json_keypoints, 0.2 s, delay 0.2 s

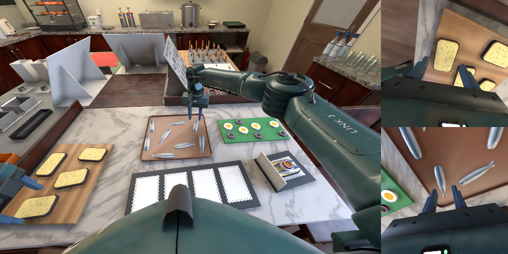R 596 -60 46, -1 -1 -100, 21 98 -1, 35. L 253 434 61, 2 -1 -100, 100 8 2, 74. Base. Camera 110 -5 468, 70 -5 -71, -7 -100 0
{"right": {"points": [596.7, -58.9, 166.2, 590.1, -86.3, 46.4, 601.6, -32.8, 46.1]}, "left": {"points": [250.1, 435.0, 181.1, 299.4, 437.9, 62.1, 205.7, 430.8, 60.2]}, "base": [0.0, 0.0, 0.000]}

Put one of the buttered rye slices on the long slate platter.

{"right": {"points": [596.6, -59.0, 166.5, 590.2, -86.4, 46.7, 601.6, -32.9, 46.3]}, "left": {"points": [251.3, 438.6, 151.4, 300.5, 441.4, 32.3, 206.8, 434.3, 30.6]}, "base": [-0.1, 0.1, 0.000]}
